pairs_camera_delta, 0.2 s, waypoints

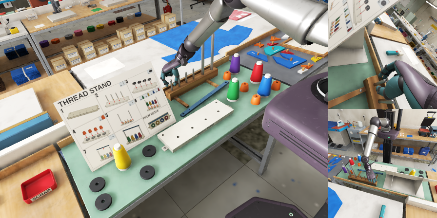R 36 -132 1090, 11 76 64, -98 -4 21, 23, tips 15 28 124, 23 66 126, 6 66 125, -10 40 66, -21 39 60. Base. Camera 690, -11 -76 -64

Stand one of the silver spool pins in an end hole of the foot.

position x=+0 y=-1 z=+0 rotation rx=+0.1 ry=+0.3 rz=-0.4 grip=-13 thumb thumb_x=+0 thumb_y=+6 thumb_z=+0 index index_x=+0 index_y=-10 index_z=-1 middle middle_x=+0 middle_y=-7 middle_z=+0 ring ring_x=+0 ring_y=+0 ring_z=+0 little little_x=+0 little_y=+0 little_z=+0 | base forward=+0 left=+1 turn_left=+0.0
